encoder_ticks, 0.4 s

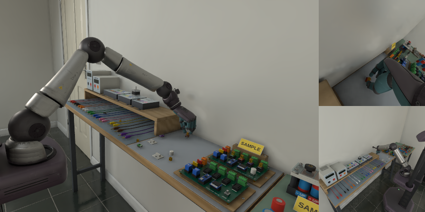R joints -12 43 -29 79 -17 36 75, 680 -155 31, 15 3 -99, 40 -92 3, 5, tips 15 32 124, 16 61 126, 6 44 74, -10 40 66, -21 39 59. Torso joints 536. Base. Camera -24 -720 375, 65 72 -24, 75 -66 6
1916,2540,1714,2944,1858,2454,2896,5,15,32,124,16,61,126,6,44,74,-10,40,66,-21,39,59,536,0,0,2048

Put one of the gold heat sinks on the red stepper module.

1945,2509,1752,2962,1833,2424,2847,0,15,37,124,16,55,126,6,44,75,-10,40,66,-21,39,59,535,0,0,2048
